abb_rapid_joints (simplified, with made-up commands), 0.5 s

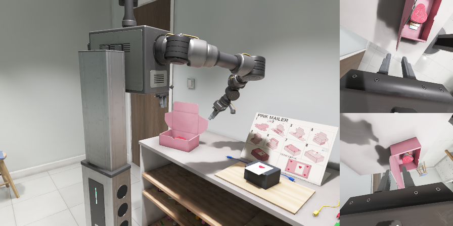R joints 78 41 -99 83 -48 20 46, 561 -211 223, -1 58 -81, -100 3 3, 30. L joints 93 26 -113 87 -59 8 -115, 571 181 248, 1 -17 -98, -100 -4 -1, 30. Torso joints 923. Base. Camera -690 -746 542, 80 55 -22, 57 -82 2
T_ROB_R: MoveAbsJ [77.7,41.5,-99.1,83.2,-48.2,19.8,46.4], v10, fine, tool0;
T_ROB_R: g_MoveTo 30.1;
T_ROB_L: MoveAbsJ [92.9,25.6,-113.4,86.9,-58.8,7.8,-115.2], v10, fine, tool0;
T_ROB_L: g_MoveTo 29.6;
Set_torso [922.5];
Set_base [0.0,0.0,0.0];

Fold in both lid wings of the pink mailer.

T_ROB_R: MoveAbsJ [76.7,37.1,-100.5,73.9,-46.9,24.8,39.3], v80, fine, tool0;
T_ROB_L: MoveAbsJ [91.7,20.9,-112.8,84.0,-59.2,8.1,-113.6], v80, fine, tool0;
Set_base [-0.1,0.0,0.0];
